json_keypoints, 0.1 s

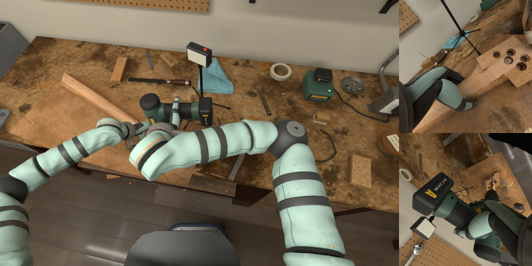R 468 11 305, 99 -9 7, 8 13 -99, 51, tips 16 26 105, 28 68 106, 16 111 95. L 507 153 20, -9 -16 -98, -88 48 0, 28, tips 13 -18 105, 18 -61 105, 4 -56 103. Base. Camera 153 -71 750, 45 4 -89, 1 -100 -4
{"right": {"points": [348.7, 22.3, 297.3, 465.1, 6.5, 340.1, 470.6, 15.6, 270.4], "thumb": [15.9, 26.4, 105.2], "index": [27.9, 68.4, 106.0], "middle": [15.6, 110.7, 95.1]}, "left": {"points": [517.1, 171.5, 138.3, 485.7, 164.3, 20.3, 527.5, 141.3, 20.2], "thumb": [12.9, -17.9, 104.6], "index": [17.5, -60.6, 104.7], "middle": [3.8, -55.9, 103.4]}, "base": [0.0, 0.0, 0.000]}

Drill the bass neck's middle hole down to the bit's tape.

{"right": {"points": [348.6, 22.4, 303.6, 465.8, 7.8, 338.7, 469.9, 14.7, 283.8], "thumb": [22.4, 58.0, 90.0], "index": [18.2, 36.4, 99.2], "middle": [15.5, 110.5, 95.2]}, "left": {"points": [516.0, 171.6, 138.9, 492.0, 160.6, 20.8, 520.0, 145.1, 20.9], "thumb": [15.9, -43.4, 96.6], "index": [17.1, -44.0, 100.7], "middle": [3.8, -54.5, 103.0]}, "base": [-0.1, -0.2, 0.000]}
